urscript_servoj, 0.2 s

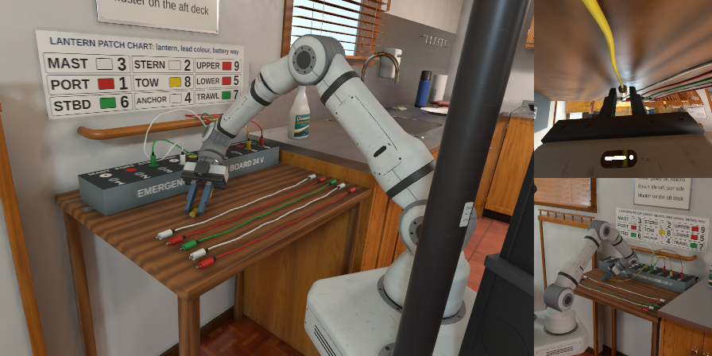R joints -30 42 90 43 81 41, 431 385 15, -65 40 -64, -52 -85 0, 22. Torso joints 382. Base. Camera -376 521 392, 87 -35 -33, -35 -93 6
servoj([-0.5201, 0.7403, 1.5735, 0.7481, 1.4068, 0.7150])
rq_move(203)
set_torso([0.382])
set_base([0.000, 0.000, 0.0000])

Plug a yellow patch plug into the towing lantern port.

servoj([-0.5210, 0.7448, 1.5687, 0.7442, 1.4105, 0.7231])
rq_move(240)
set_base([0.000, 0.000, -0.0002])
